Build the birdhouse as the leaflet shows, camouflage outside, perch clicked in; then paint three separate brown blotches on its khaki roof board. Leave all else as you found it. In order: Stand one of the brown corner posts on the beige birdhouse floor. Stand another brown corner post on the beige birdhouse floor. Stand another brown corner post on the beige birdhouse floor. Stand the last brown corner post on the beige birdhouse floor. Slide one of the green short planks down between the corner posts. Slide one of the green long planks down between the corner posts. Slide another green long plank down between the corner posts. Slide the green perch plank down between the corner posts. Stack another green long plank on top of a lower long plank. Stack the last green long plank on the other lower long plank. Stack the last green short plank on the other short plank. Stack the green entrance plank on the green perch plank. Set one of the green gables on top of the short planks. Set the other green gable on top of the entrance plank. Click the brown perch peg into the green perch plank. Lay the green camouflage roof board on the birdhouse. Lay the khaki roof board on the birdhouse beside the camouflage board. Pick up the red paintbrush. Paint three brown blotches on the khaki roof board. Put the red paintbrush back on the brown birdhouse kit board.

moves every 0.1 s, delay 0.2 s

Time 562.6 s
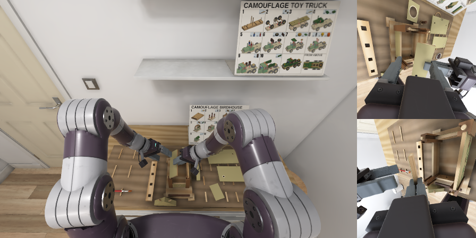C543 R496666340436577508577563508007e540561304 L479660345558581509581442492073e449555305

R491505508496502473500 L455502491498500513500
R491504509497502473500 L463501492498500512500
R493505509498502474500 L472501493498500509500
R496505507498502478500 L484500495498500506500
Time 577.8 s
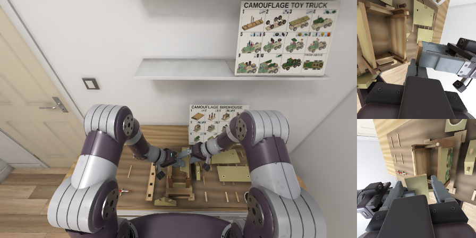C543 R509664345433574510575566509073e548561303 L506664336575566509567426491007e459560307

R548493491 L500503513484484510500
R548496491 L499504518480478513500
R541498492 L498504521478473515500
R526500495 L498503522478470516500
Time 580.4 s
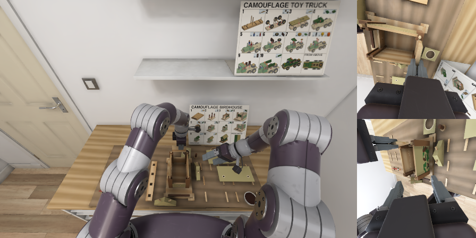C543 R538659340433574510574566509073e563558299 L503671366500600500500500600007e480569317

L499500499
L499502499
L499504499499500500500
L499505499
L499506499
L499506499
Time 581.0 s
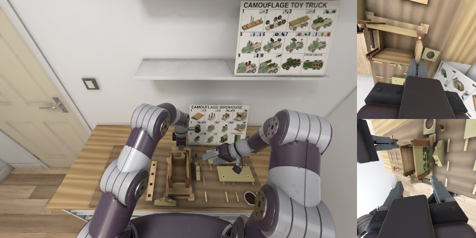C543 R538659340433574510574566509073e563558299 L503672366500600499500501600007e480570318

L499505499
L499504498
L499504498
hold
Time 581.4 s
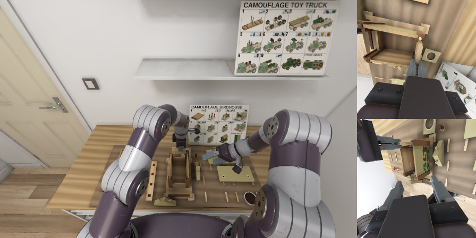C543 R538659340433574510574566509073e563558298 L503675366500600499499501600007e481571319

hold
hold
L499503499
L499507499
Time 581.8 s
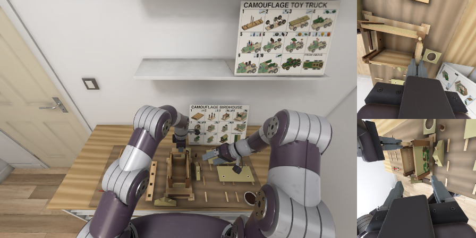C543 R538659340433574510574566509073e563558298 L503676366500600499499501600007e481572319

L499514499
L499519499
L500521499
L500519499
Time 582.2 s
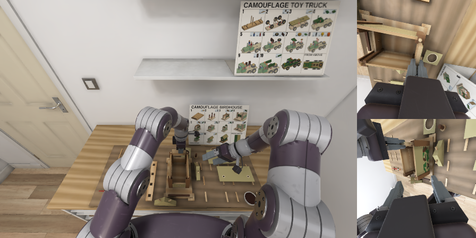C543 R538659340433574510574566509073e563558299 L503681366500600498499502600007e482574320

L499513499
L499507499501500500515
hold
hold
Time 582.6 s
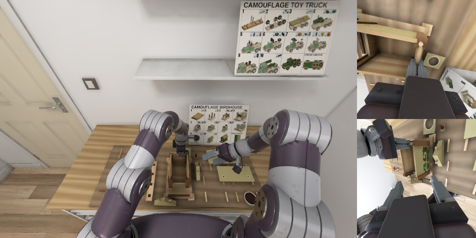C543 R538659340433574510574566509073e563558298 L503688366500600499499501600008e483579323

L499499499
hold
L499496499
R498500499500499499500 L499491499
R496500502502497497500 L498483499
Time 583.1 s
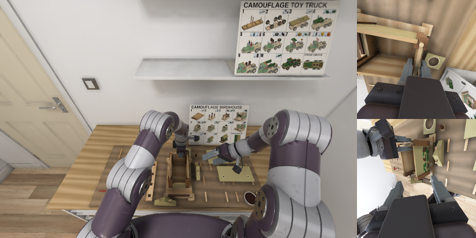C543 R538659340433574510574566509073e563558298 L503689365499600499499501600022e483580323

R494500507505495495500 L496476499
R489502515508490492500 L487473497
R484504523511484488500 L476473495
R480505530513478484500 L462478493
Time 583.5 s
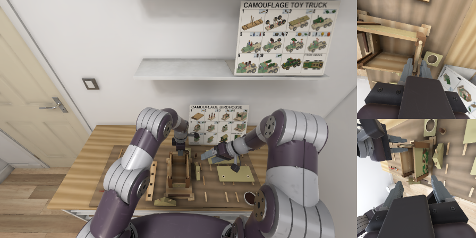C543 R536660342436577510577562517073e561558299 L502681365500600499500501600022e482575321

R478505534514475482500 L450484491
R477505536513474481500 L443487490
R478504536512472482500 L440489489
R478504536510471482500 L441490489
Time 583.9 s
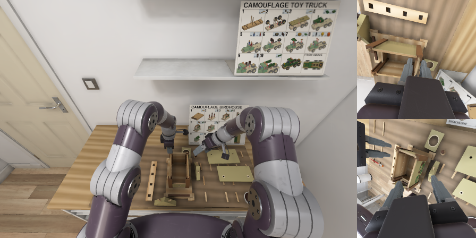C543 R529663356453588506577537552073e552560304 L485672362500600500499500600022e472565317

R479505536509471482500 L445490489
R479506536507471483500 L456492491
R480508534505472484518 L469494493
R484515529503475486500 L483497496
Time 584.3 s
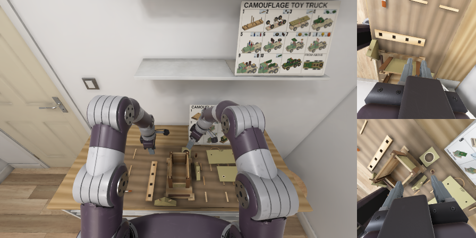C543 R520665372476597502552511585073e541566314 L461668358501600500499500600022e459558313

R487523523502479488500 L493498498
R491532517502485492500
R495538511501491495500
R497542506501494497500
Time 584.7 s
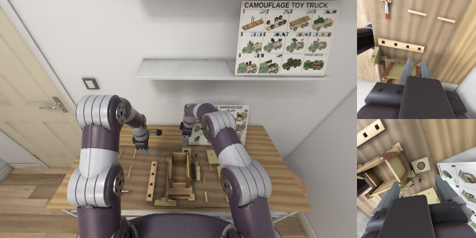C543 R513673383495600500521501598091e531580323 L455667357500600499499501600022e454557312

R498543504501496498500
R499542503501497498500
R500538502501497499500
R500529501
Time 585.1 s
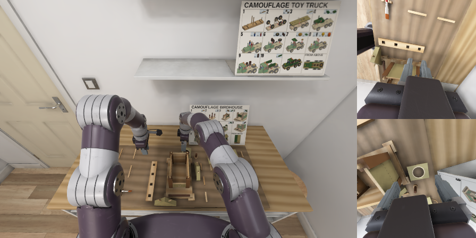C543 R511691387499600500512500599091e527595329 L455667357500600499499501600022e454557312

R501520500
R501510499500500499500
R501503499
R500499500501500500500
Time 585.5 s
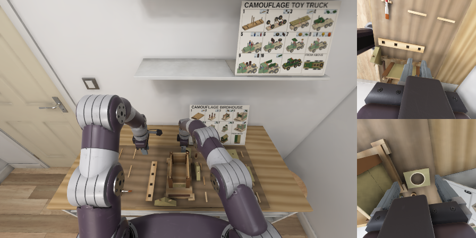C543 R511703387500600500510500600091e526606331 L455667357500600499499501600022e454557311

R501499499
hold
hold
hold
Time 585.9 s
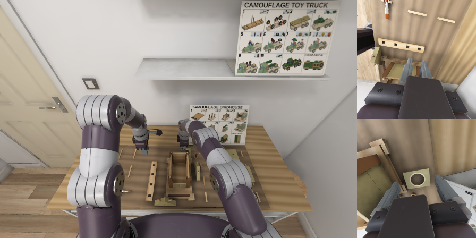C543 R511703387501600500510500600091e525607331 L455667357500600499499501600022e454557312

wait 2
R502499499 L502499498
hold
L501499499
hold
R500499498
